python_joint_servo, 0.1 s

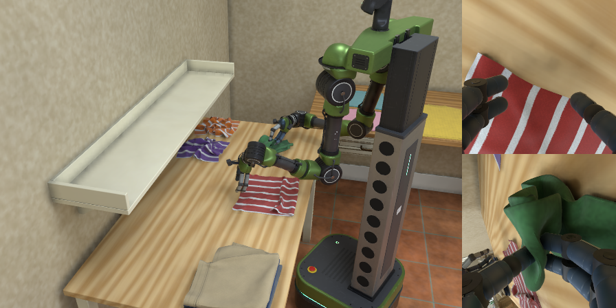R joints -2 5 83 101 -81 86, 520 17 56, 11 86 -50, -7 -50 -87, 2, tips 0 -10 143, 12 9 144, -12 10 145. L joints 54 -6 125 49 -103 99, 375 454 81, 24 12 -96, 74 -67 11, 60, tips 0 39 146, 12 -37 147, -12 -38 147. Torso joints 588. Base. Camera -659 1669 1182, 57 -64 -51, -76 -65 -2
right.servo_j([-0.027, 0.081, 1.448, 1.755, -1.421, 1.500])
right.gripper.move(0.002)
right.move_thumb(0.000, -0.010, 0.143)
right.move_index(0.012, 0.009, 0.144)
right.move_middle(-0.012, 0.010, 0.145)
left.servo_j([0.936, -0.104, 2.190, 0.855, -1.798, 1.720])
left.gripper.move(0.060)
left.move_thumb(0.000, 0.039, 0.146)
left.move_index(0.012, -0.037, 0.147)
left.move_middle(-0.012, -0.038, 0.147)
torso.move(0.588)
base.move(0.000, 0.000, 0.000)

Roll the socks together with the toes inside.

right.servo_j([-0.033, 0.080, 1.462, 1.721, -1.411, 1.517])
right.gripper.move(0.000)
right.move_thumb(0.000, 0.009, 0.133)
right.move_index(0.012, -0.005, 0.138)
right.move_middle(-0.012, -0.005, 0.138)
left.move_thumb(0.000, 0.040, 0.146)
left.move_index(0.012, -0.038, 0.147)
